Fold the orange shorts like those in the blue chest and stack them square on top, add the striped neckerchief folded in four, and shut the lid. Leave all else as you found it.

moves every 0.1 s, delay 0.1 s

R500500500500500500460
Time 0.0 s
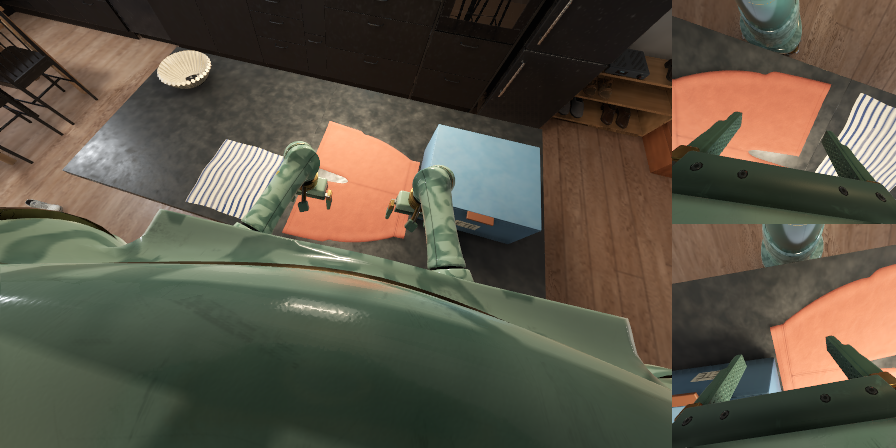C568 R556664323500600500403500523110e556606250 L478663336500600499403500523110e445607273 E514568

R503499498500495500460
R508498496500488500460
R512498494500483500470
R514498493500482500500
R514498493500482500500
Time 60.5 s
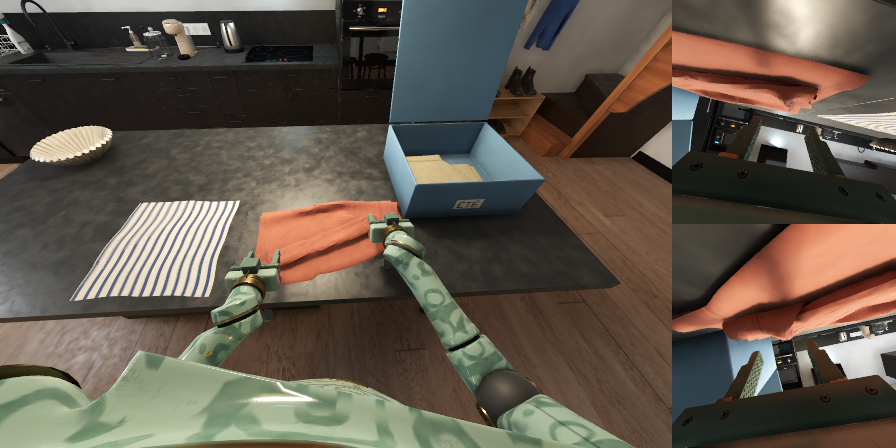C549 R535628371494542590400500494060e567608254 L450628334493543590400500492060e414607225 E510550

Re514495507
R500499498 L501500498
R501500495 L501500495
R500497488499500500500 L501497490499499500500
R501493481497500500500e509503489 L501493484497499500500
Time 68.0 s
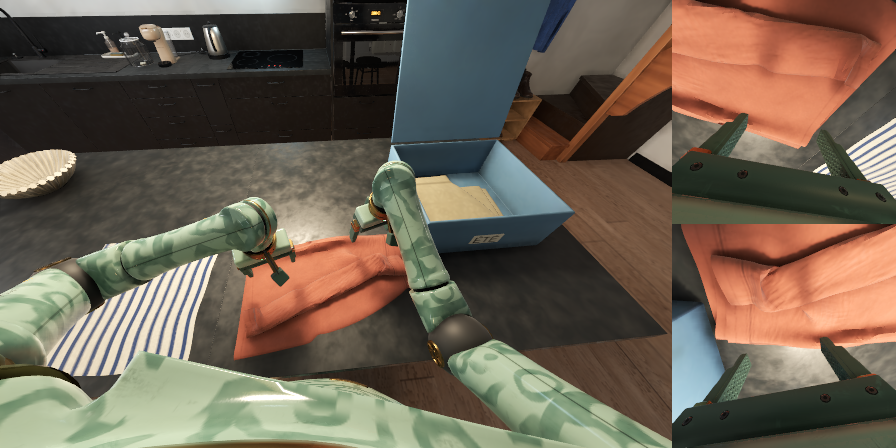C549 R523622347492598519409500459095e549596272 L460624321493598517409501459095e396582289 E510550

R496532498496498498500 L504529493495498498500
R498534499 L502531496497500498500
R499530499499500500500 L502528496498501498500
R500517499 L502516498
hold
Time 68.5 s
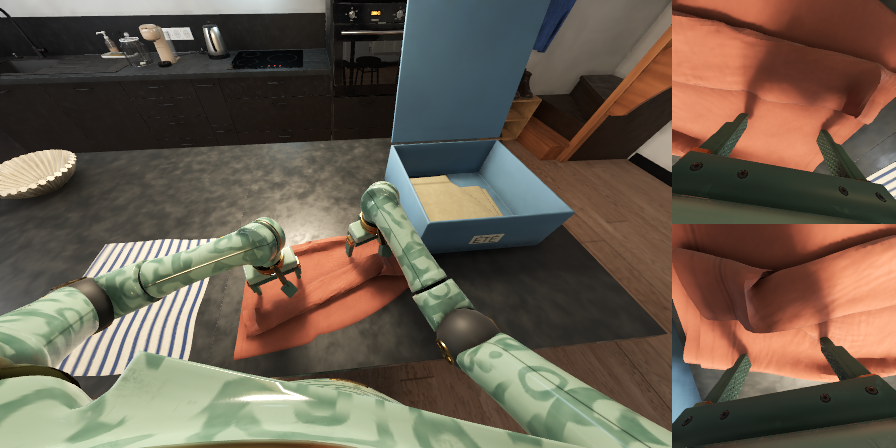C549 R521638347494599512410500456095e553595274 L462639317496600508410500456095e399588283 E510550

R499500500500500500500
R499499500
hold
R500499499
R502500495 L501499495
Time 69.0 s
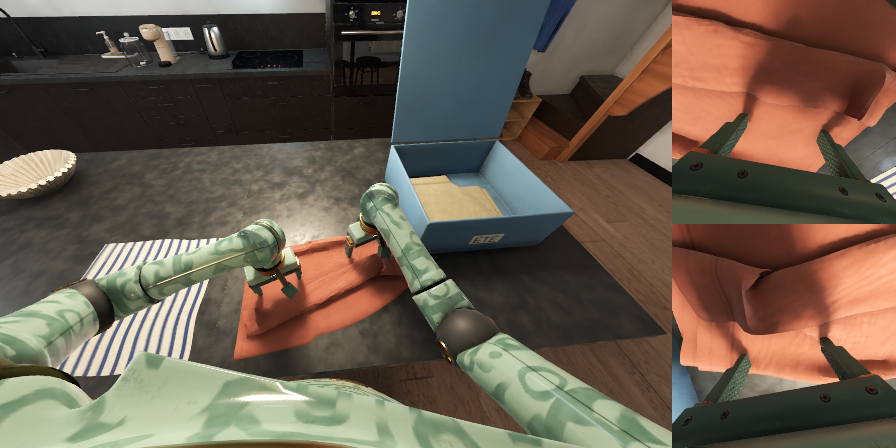C549 R521638347494599512410500456095e553595274 L462640318496600508410500456095e399589283 E510550

R504499490500501500500 L503499489
R505499486 L505500486499501500500
R505500486500501500500 L505500486
R505500486500501500500 L505500486500501500500
R505500486500501500500 L505500486500501500500
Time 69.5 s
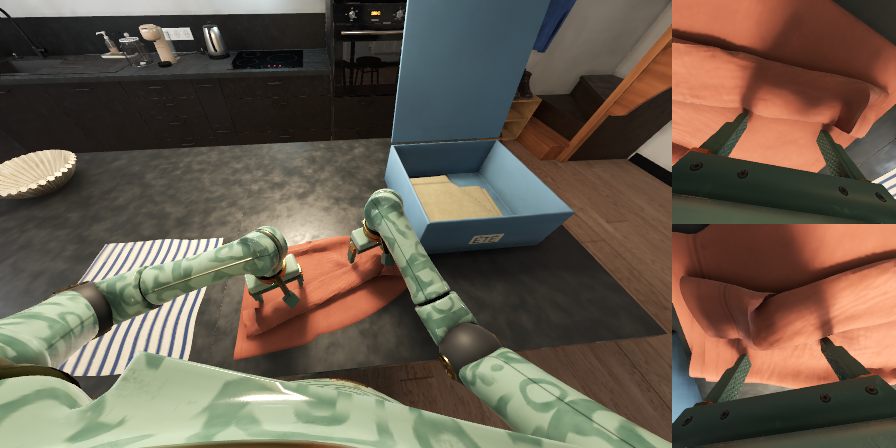C549 R523638341494599513410500457095e554599270 L464640312496600508410500457095e399590282 E510550

R505500486500502500500 L505500486500502500500
R505500486 L505500486
R505499486 L505500486500501500500e503506495
R505500486499501500500 L505500486500501500500
R505500486 L505499486
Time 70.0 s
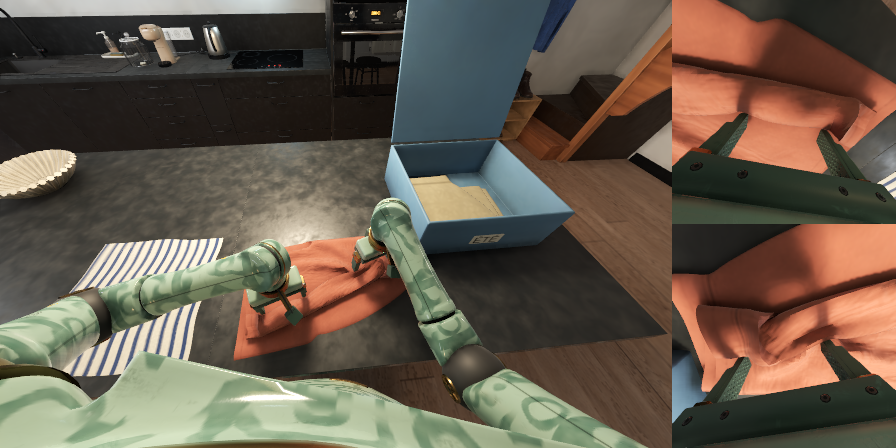C549 R525638334494599513409500459095e555604263 L467640305497600508409500459095e400591280 E510550

R505500486500501500500 L505499486500501500500
R505500486500501500500 L505500486
R505500487 L505500487500501500500
R503499491500501499500 L503500491500501500500
L501500496
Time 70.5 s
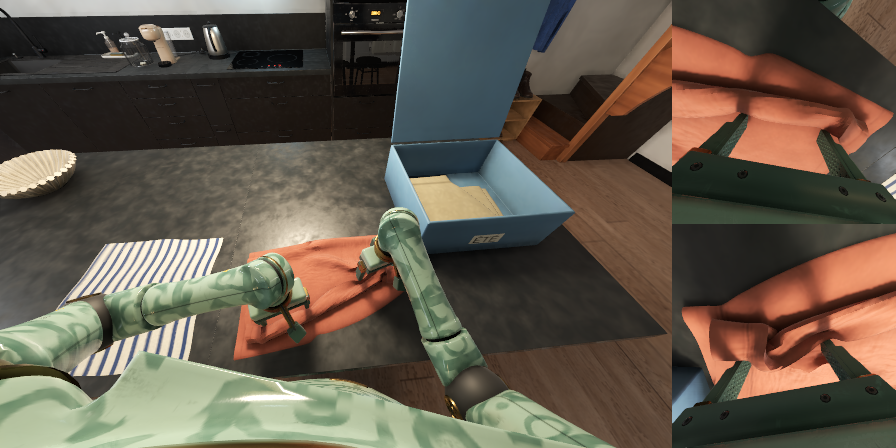C549 R528638327494599513408500461095e555607256 L469640298497600508408500461095e401593279 E510550

L500500499
hold
hold
hold
hold
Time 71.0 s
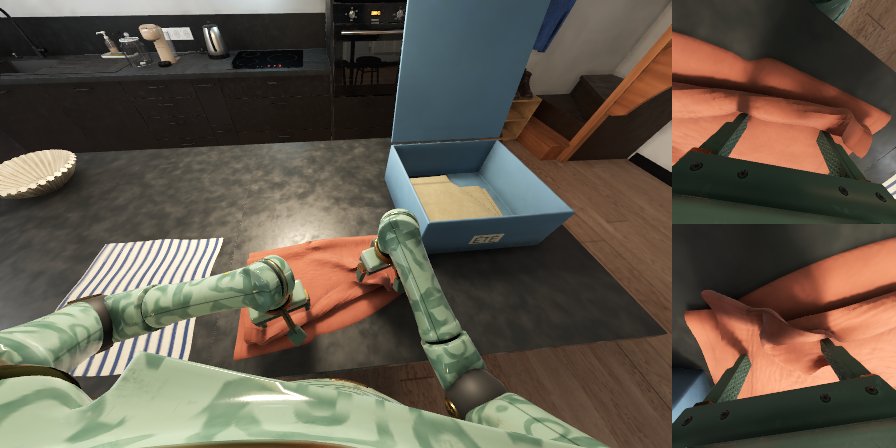C549 R528638327495599513408501461095e555607255 L469640298497600508408500461095e401594278 E510550

hold
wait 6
R502500493500501501500 L502500494498502499500
R504500486 L503500489496503499500
R504500483500501500500e504506484 L503500486495504499500
R504499483501502500500 L503499486494504498500
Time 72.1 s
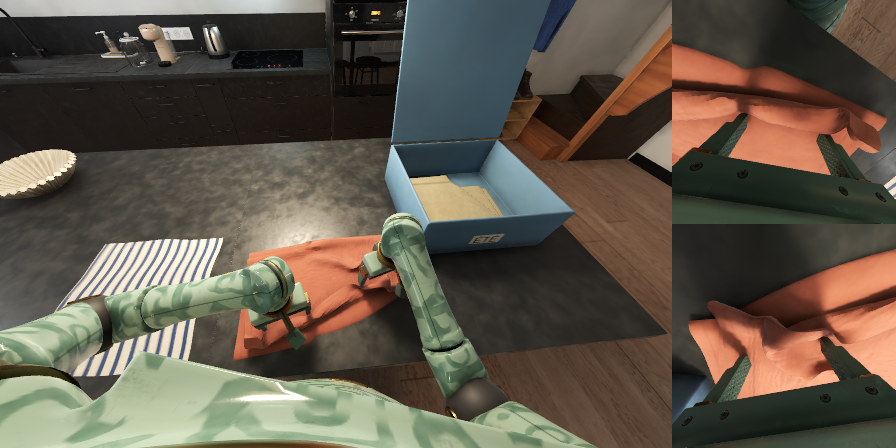C549 R529638322494599513407500462095e555609251 L470640294498600504407500464095e401594278 E510550

R505500484 L503499487494504498500
R505500484500502500500 L503500487495504498500
R505500484 L504500487495504498500
R505500483500501500500 L503499486495504498500
R504500484501501500500 L503499486495504499500
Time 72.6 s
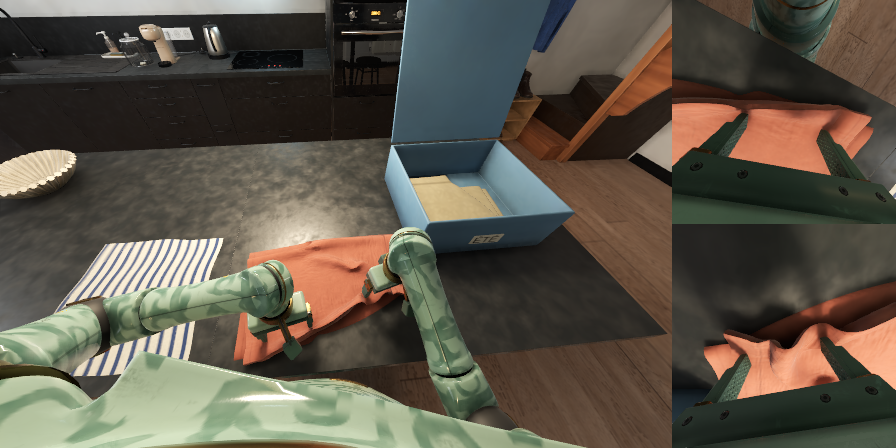C549 R532638315495599514406500465095e556611244 L472640288502600495404500471095e401594277 E510550

R504500484502502500500 L502500485496504499500
R504500484 L502500485496503499500
R504500484501501501500 L502500485497503499500
R504500485501501501500 L502500486497504499500
R504500485502501501500 L502500486496504500500
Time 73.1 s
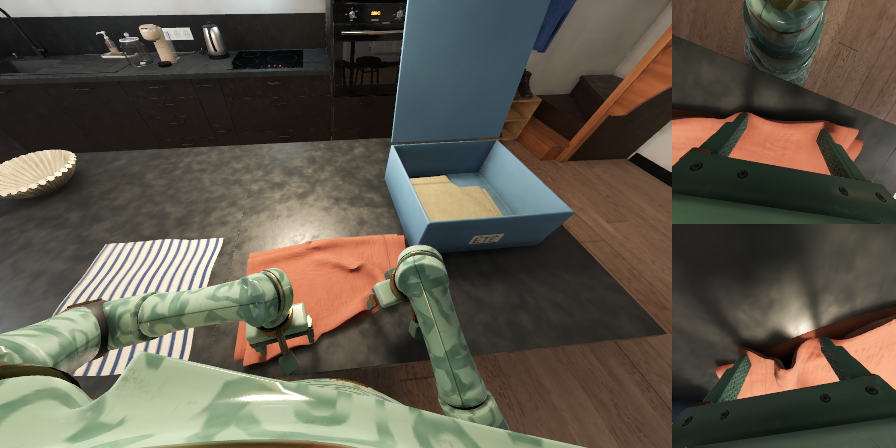C549 R534638307494598517406500467095e558613235 L473640281503599488403500477095e401594276 E510550

R503500485502501501500 L502499485496503500500e502504496
R504500485 L502499486497503499500
R502500491 L501500491498502499500
R501500497500501500500
R500500500
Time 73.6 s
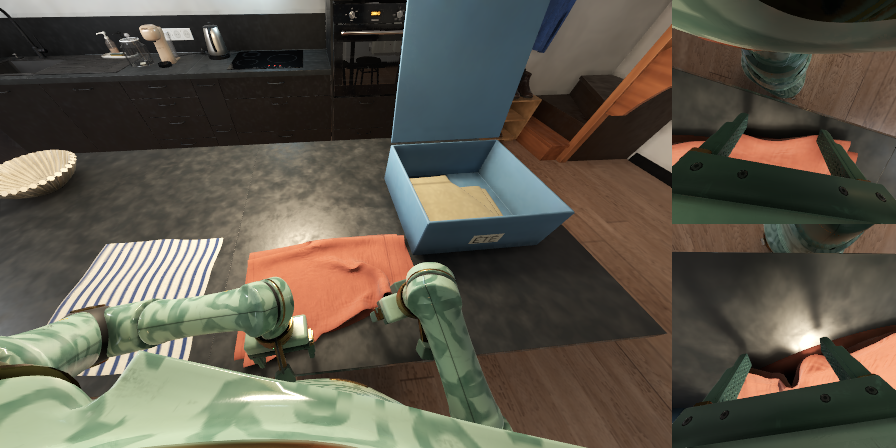C549 R535638301493598520405500468095e561614227 L474640275503598483402500482095e401596275 E510550

R500500500500500500500
hold
Le500496506
Le498490515
Le497486520
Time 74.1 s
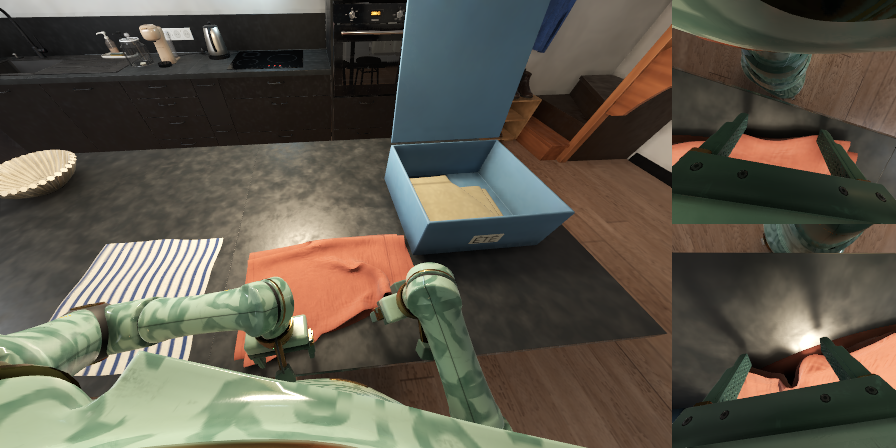C549 R536638300494598520405500469095e561614227 L474640275503598483402500482095e401595275 E510550

Le498484522
Re510500503 Le499486518
Re529498511
Re543494518
Re548490522
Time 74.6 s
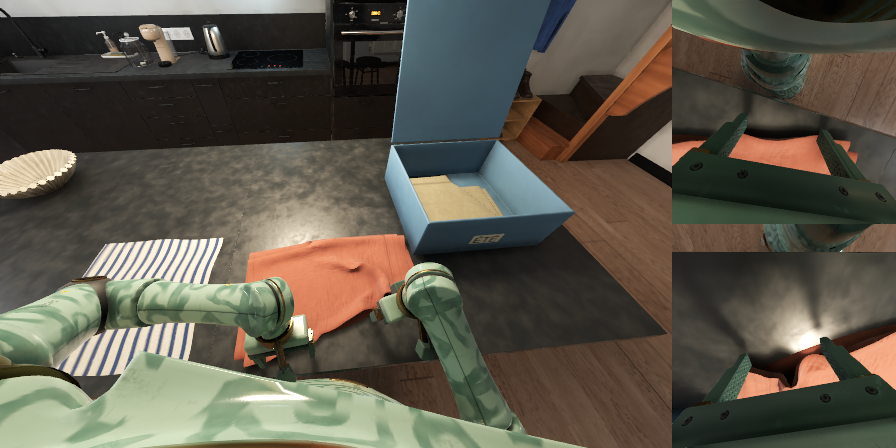C549 R535638300494598520405500469095e566614229 L474640275503598483402500482095e400589284 E510550

Re548486525
Re546482528
Re542478529
Re539475530
Re534473530
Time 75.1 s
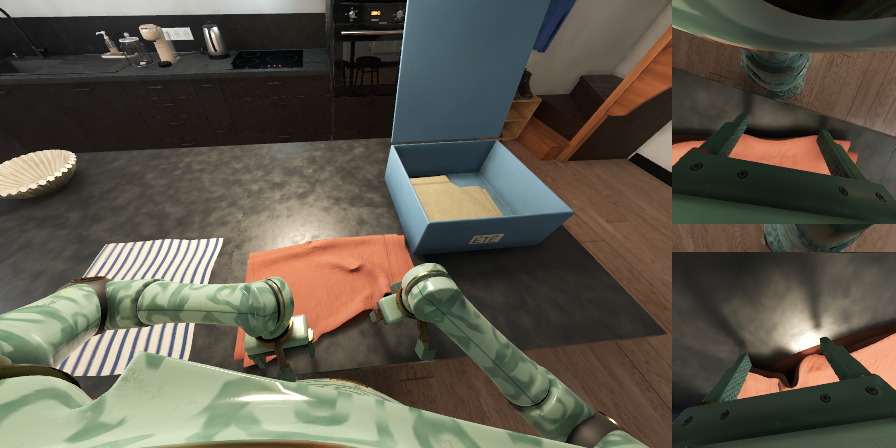C549 R535638300494598520405501469095e589606242 L474640275503598483402500482095e400589284 E510550

R500500499e530471530
Re526469530
R501496500500500501475e520472527 L499496502500500500475
R501487500500501501500e511481519 L497486507501500501500e499489513
R500480500499502500500 L496478511502500501500e498483518
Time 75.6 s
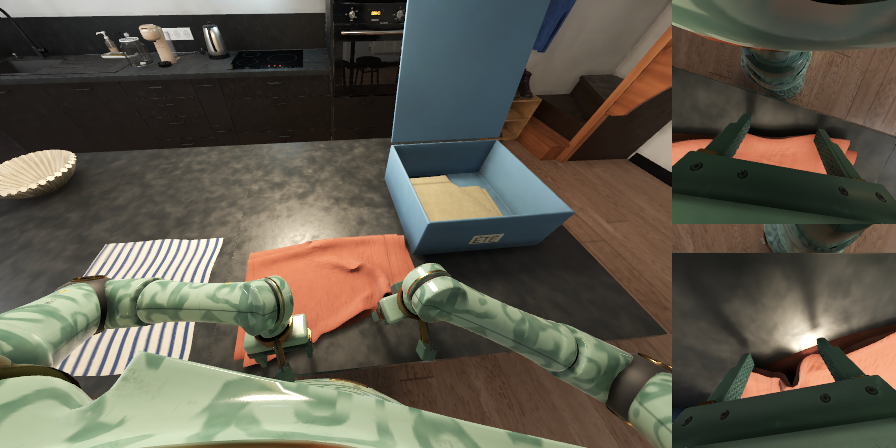C549 R536637300494598520405500469073e604592258 L474639275503598483402500482072e400589284 E510550

R499477500499502500500 L495474512503500500500e497480518
R499477501500503500500 L494474516504501500500e496475520
R499477502500504500500e502485517 L489475526508502502500e493471520
R498478504500504500500 L487475536511502502500
R497478505500504500500 L485475539512503502500
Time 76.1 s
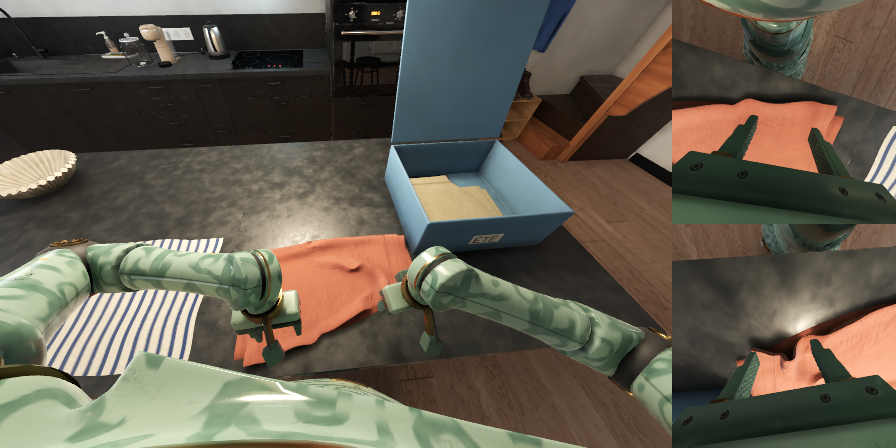C549 R535625301495598520403500474070e605585265 L470625285501600493401500484070e398577294 E510550

R496478505500505500500 L485474539512503502500
R497478505500505500500 L485474540513503502500
R497480505500505500500 L488477540512503502500
R495483507499505500500 L493483540510502501500
R493486510499505500500 L497488541508500501500
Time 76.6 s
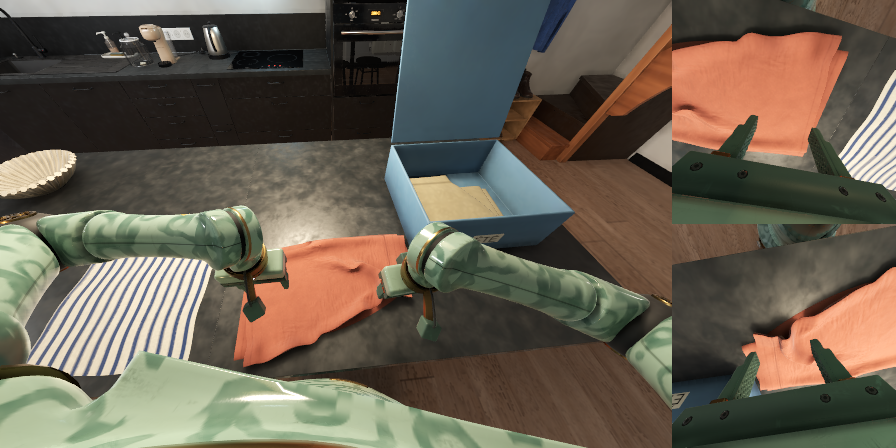C549 R533614304496598521401500483070e604578273 L463613306498599514401500489070e392565297 E510550

R492488511500504500500 L498491542507500501500e502499503
R494490509500504500500 L499493536506500501500
R497494505 L500496519504500500500
R499498501
L500499499
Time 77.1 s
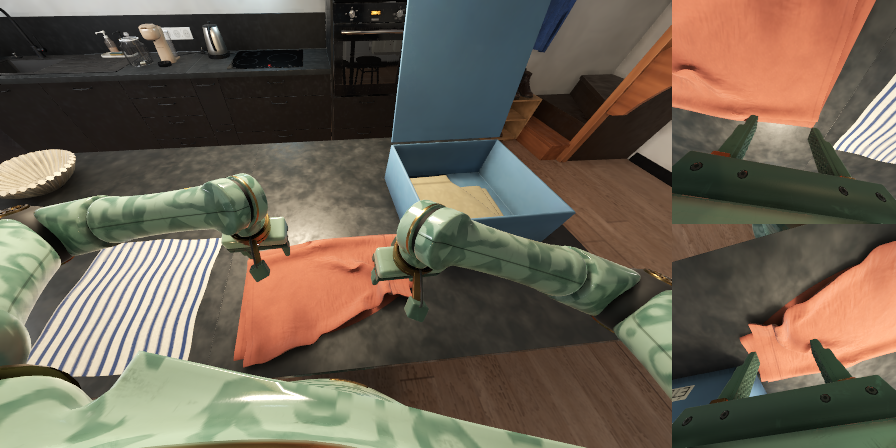C549 R531609308498598520401500489070e601572280 L462609322497597524401500489070e392563298 E510550

hold
hold
R497501498500500500506 L502501502498512502506
R494503496499500499500 L504501504497524503500
R492504496498500499500 L504501505496529503500
